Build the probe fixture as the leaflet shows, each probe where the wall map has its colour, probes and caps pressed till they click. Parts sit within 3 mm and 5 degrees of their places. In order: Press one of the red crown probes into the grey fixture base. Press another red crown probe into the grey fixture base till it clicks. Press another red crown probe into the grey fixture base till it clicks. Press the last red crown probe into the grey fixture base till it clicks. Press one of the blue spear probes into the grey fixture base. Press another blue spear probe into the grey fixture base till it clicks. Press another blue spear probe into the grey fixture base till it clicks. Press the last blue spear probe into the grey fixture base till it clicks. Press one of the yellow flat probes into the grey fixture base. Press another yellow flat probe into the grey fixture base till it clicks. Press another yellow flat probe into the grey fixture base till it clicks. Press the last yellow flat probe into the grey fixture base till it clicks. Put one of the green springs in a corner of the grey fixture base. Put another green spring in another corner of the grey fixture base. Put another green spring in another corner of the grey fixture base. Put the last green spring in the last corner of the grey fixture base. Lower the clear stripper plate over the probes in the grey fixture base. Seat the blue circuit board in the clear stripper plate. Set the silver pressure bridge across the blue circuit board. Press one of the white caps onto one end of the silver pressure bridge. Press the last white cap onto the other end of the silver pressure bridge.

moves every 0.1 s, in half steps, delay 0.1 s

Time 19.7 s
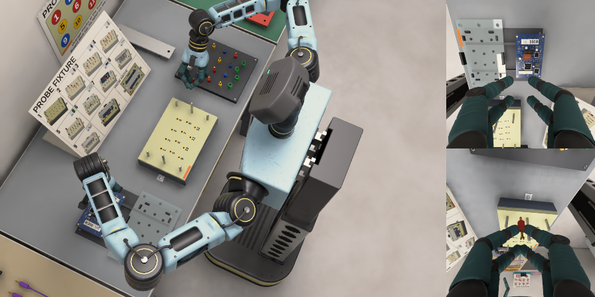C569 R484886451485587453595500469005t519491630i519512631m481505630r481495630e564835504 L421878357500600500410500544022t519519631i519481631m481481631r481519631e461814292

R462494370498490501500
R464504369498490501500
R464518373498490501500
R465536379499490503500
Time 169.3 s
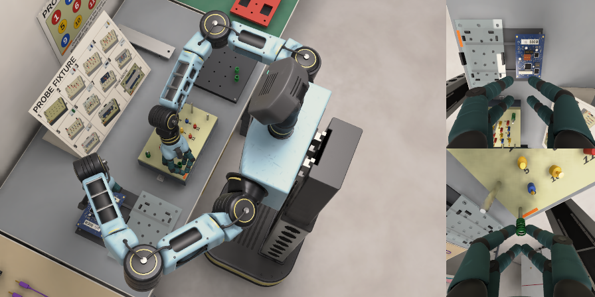C569 R478895382521591463587500549012t518486631i519515631m481508631r481494631e505826466 L421878357500600500410500544022t519519631i519481631m481481631r481519631e461814292

R504526500
R504530500
R503532501
R503530501
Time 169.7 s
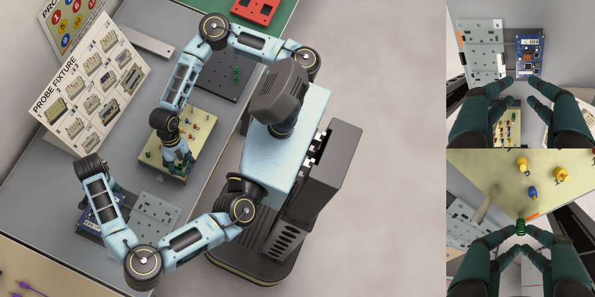C569 R478900382521591463587500549012t518486631i519515631m481508631r481494631e505829465 L421878357500600500410500544022t519519631i519481631m481481631r481519631e461814292

R503526501
R503518501
R503512501
R503508501
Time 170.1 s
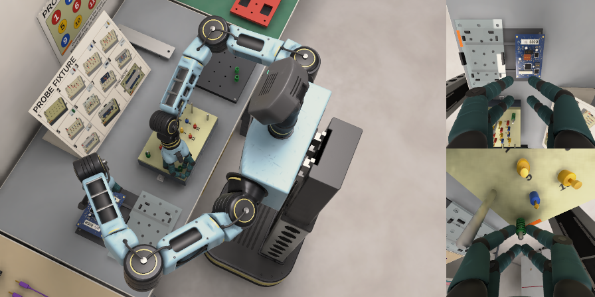C569 R478904382521591463587500549012t518486631i519515631m481508631r481494631e505831465 L421878357500600500410500544022t519519631i519481631m481481631r481519631e461814292

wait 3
Rt500501500m500499499r500502499
R503498501i500499500r500501500
Rt500499500i500501500m500501500r500499500
Rt500497500i500504500m500503500r500496500
Rt500494500i500506500m500505500r500494500
